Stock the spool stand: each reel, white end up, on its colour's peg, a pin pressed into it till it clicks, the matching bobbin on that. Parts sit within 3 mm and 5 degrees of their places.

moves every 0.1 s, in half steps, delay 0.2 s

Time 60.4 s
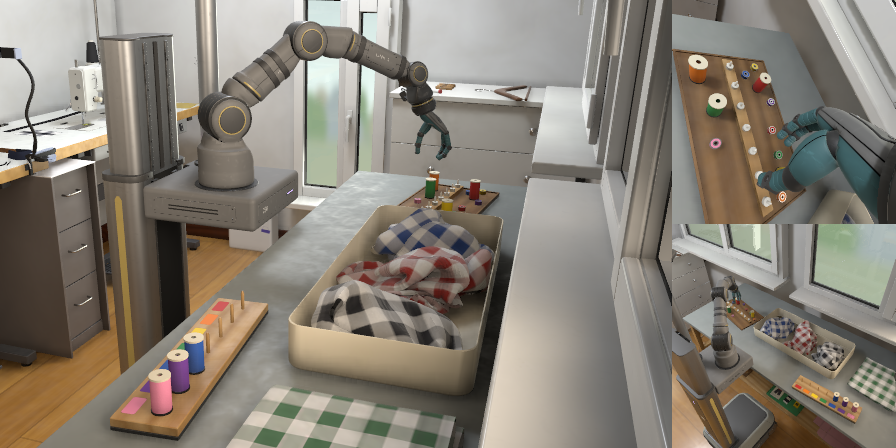C520 R566609708480598498598520509047t513509605i520569606m505569605e483538671

R521580598504488466500
R512590567505490470500
R507586539506492477500
R502562515
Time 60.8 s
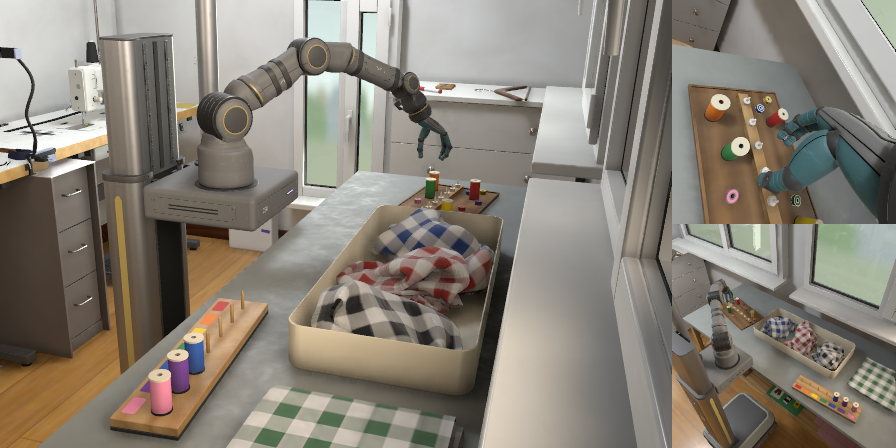C520 R570619727497600499599503516047t513509605i520569606m505569605e483549681

R501534504
hold
hold
hold
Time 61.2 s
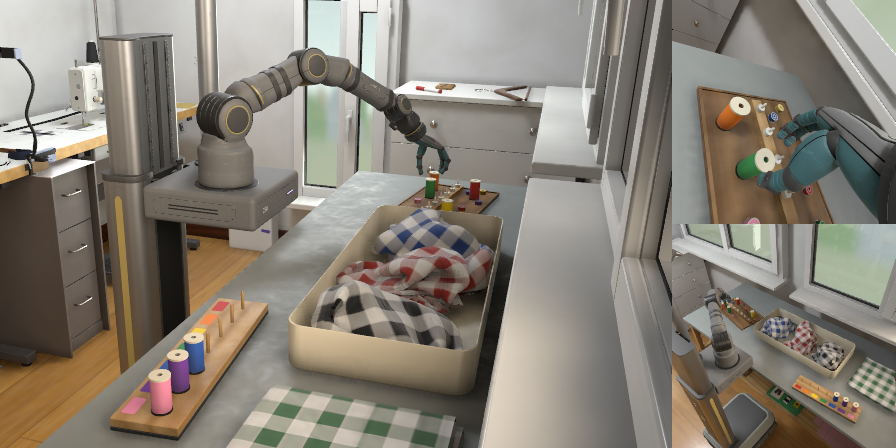C520 R571629731505600501598495519047t513509605i520569606m505569605e483552684

hold
hold
R501498496
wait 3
R499516498t500504500i500496500m500496500
R499532498t500505500i500495500m500495500
R499540498t500505500m500495500
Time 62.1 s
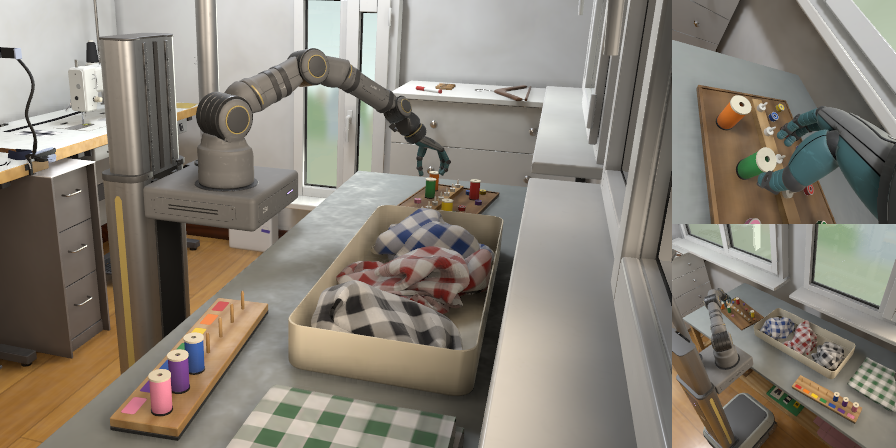C520 R571629731505600501598495519047t513509605i520569606m505569605e483552684

R500534498t500505500i500494500m500495500
R500520498500500498500t500504500i500494500m500495500
Rt500504500i500494500m500495500
Rt500504500i500494500m500495500
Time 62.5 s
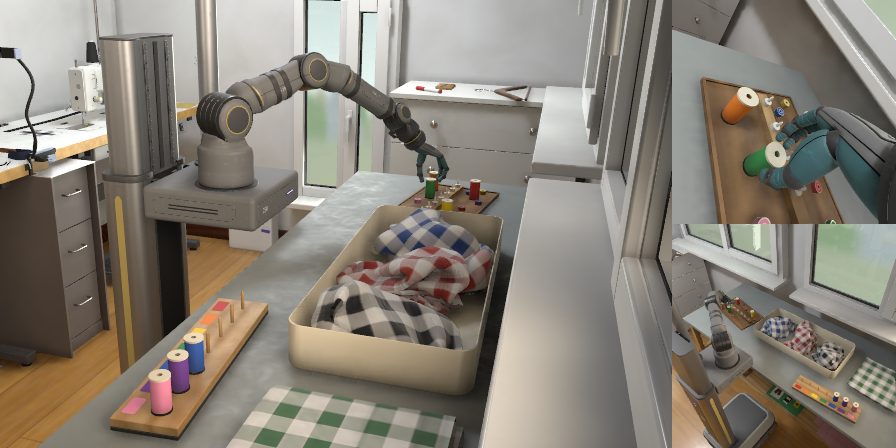C520 R571635731505600501598495519035t513515605i520562606m505563605e483556685

Rt500505500i500494500m500495500
Rt500505500i500494500m500495500
Rt499500500i500499500m500495500
Rm500495500
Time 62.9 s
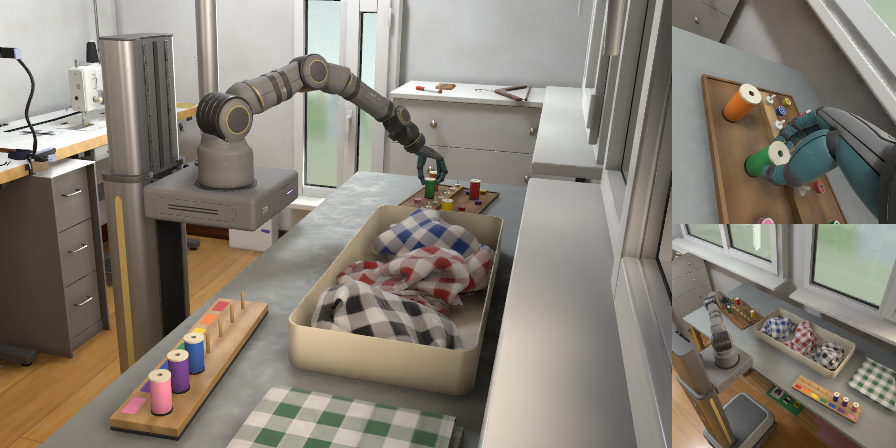C520 R571635731506600501598494519026t513518605i520557606m505557605e483556685

R500496498t500507499i500495499m500498499
R500476498t501514497i499492498m500497498
R500450498
R499412496500502502500t502514497i499492498m500496498
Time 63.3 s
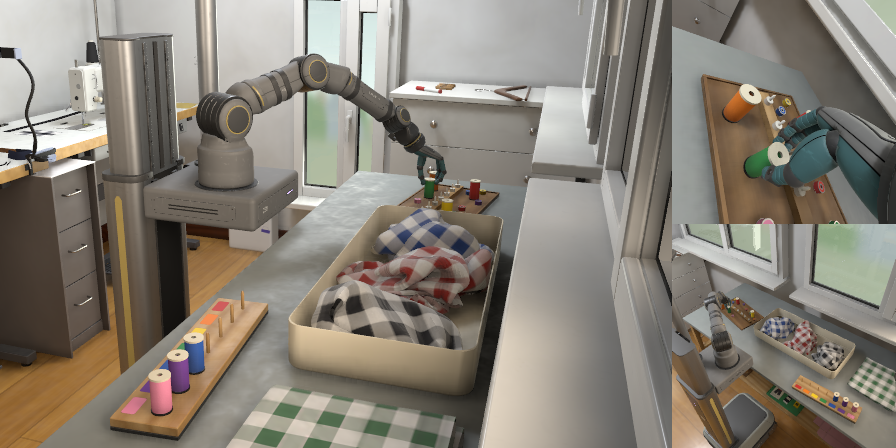C520 R571635731506600501598494519024t512518605i520555606m505554606e483555685

R497386487499506504500t502514497m500495498
R493374463500510508500
R487380435500514510500
R481404403500516510500
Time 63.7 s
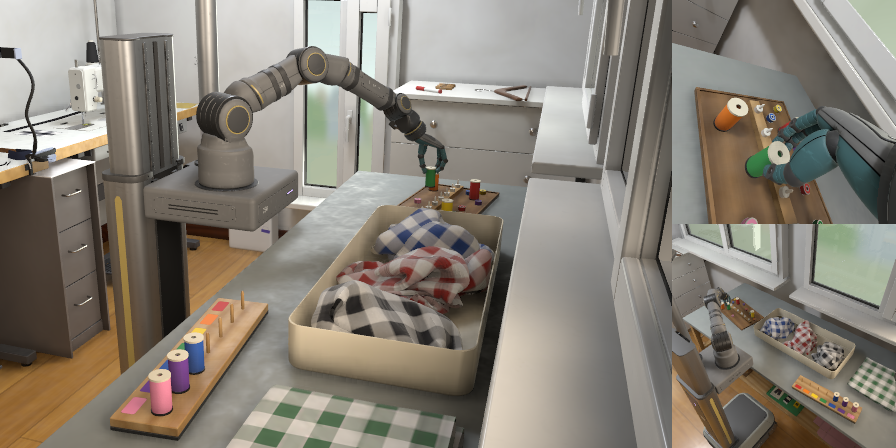C520 R571622730505600501598495517023t512519605i521555606m505554605e481547682

R476428381500518510500t503515496i498491497
R474456364499518512500t503517496i498490497m500494498
R472474357499518512500t503519495i498489496m500493497
R473488353499516512500
